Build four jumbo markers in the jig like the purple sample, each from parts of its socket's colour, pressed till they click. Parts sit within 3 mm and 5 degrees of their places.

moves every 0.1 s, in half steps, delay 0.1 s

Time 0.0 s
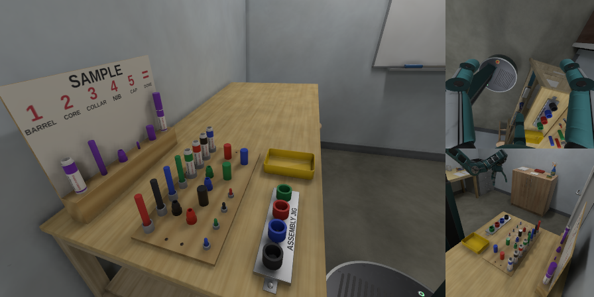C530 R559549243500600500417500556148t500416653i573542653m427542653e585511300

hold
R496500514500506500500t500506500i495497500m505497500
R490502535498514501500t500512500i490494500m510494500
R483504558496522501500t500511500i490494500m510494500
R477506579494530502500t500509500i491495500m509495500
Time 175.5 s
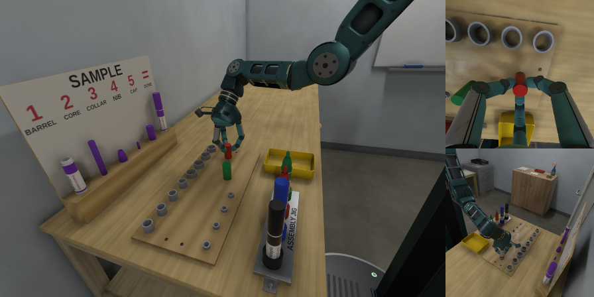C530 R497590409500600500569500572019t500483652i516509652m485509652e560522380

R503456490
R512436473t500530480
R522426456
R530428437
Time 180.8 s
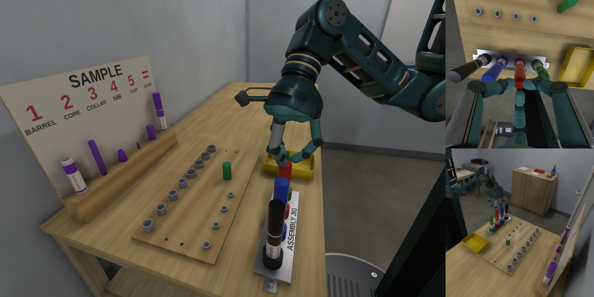C530 R527558341500600500569500572014t500482649i512507648m488507648e596535352

R468502541
R453528558t500493503
R444546569
R442556572m498501500
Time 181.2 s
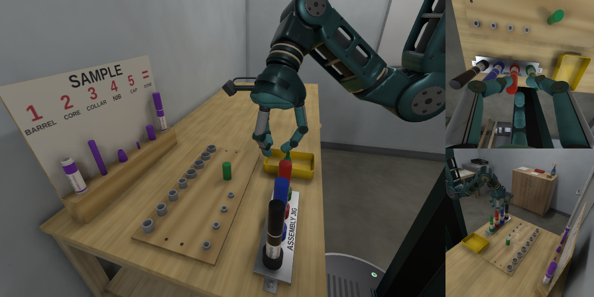C530 R520557349500600500569500572030t500476653i520511652m480511652e588534353

R442558572
R442558570
R444558569
R446556567
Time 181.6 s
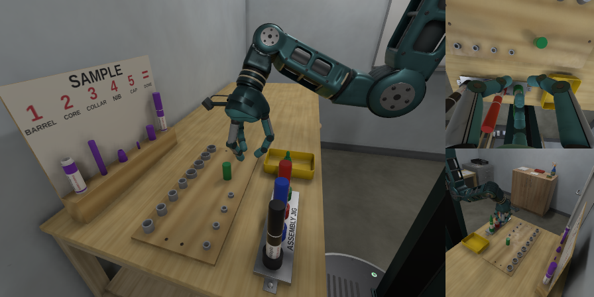C530 R508570365500600500569500572033t500475653i521512652m479512652e579533357

R449550561
R462538548
R475526532
R487512515
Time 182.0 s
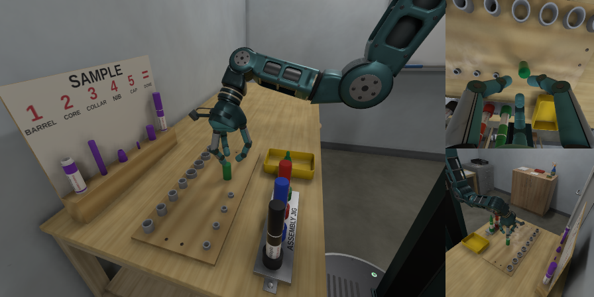C530 R497580378500600500569500572033t500475653i521512652m479512652e569530363

R496502502
R502500498
hold
R500504500
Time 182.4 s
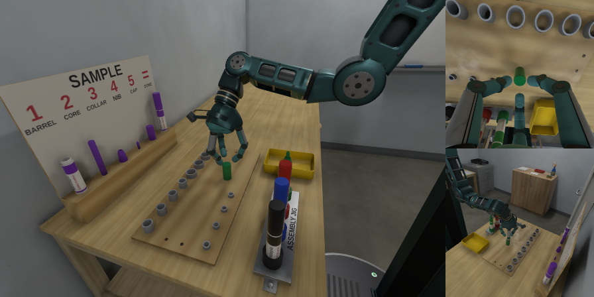C530 R496582380500600500569500572033t500475653i521512652m479512652e567529364

R500518500
R500530500
R500534498
R500530498
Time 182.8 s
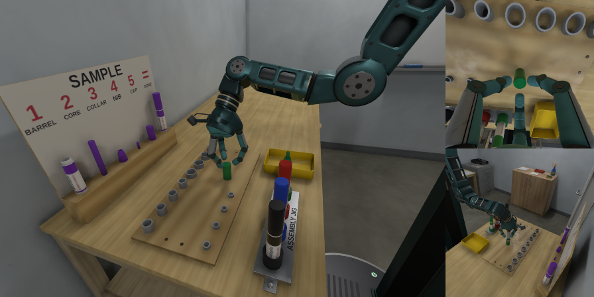C530 R496585380500600500569500572033t500475653i521512652m479512652e568529364

R502518500
R500506500
hold
R500500500
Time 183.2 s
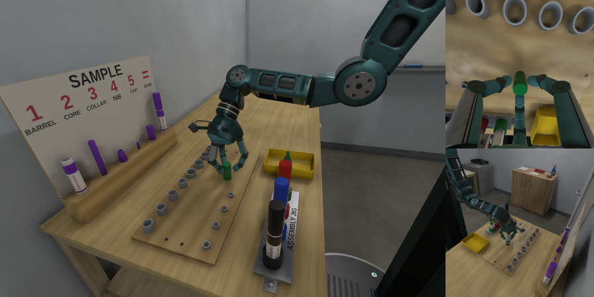C530 R496590379500600500569500572033t500475653i521512652m479512652e568529364

Rt500504500i498499500m502499500
Rt500506500i496498500m504498500
hold
Rt500506500i496497500m504498500
Rt500501500i499500500m504498500
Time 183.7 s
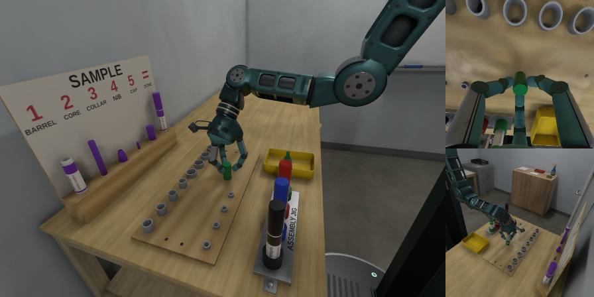C530 R496590380500600500569500572025t500480653i519511653m481511652e568529364

Rm504498500
Rt500514493i483490491m515491492
Rt500526485i470482479m528484480
R500496500t500526485i469482478m528484479
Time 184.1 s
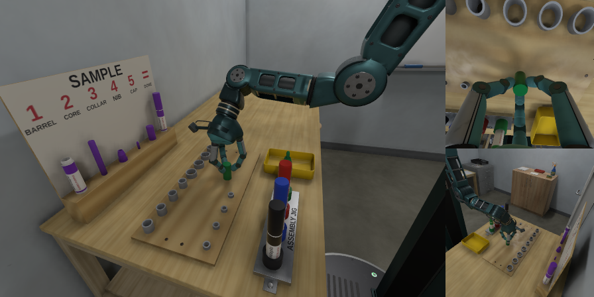C530 R496590380500600500569500572021t500482652i517510652m484509652e568529364

R504478498
R509458493
R525438484
R540424474i471483479
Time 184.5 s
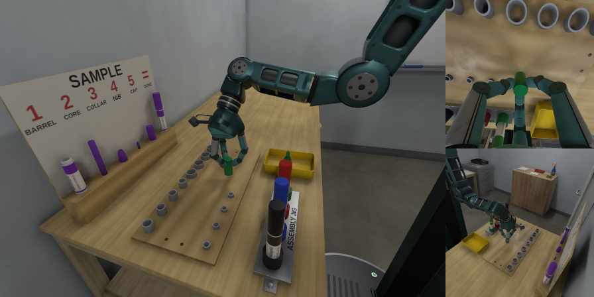C530 R497583379500600500569500572019t500483652i517510652m485509652e569530364

R555422465t500526485i469482477m529483478
R562426458t500529482i466480473m532482474
R568430456t500531480i463478469m535480470
R570434455t500533478i461477467m536479468
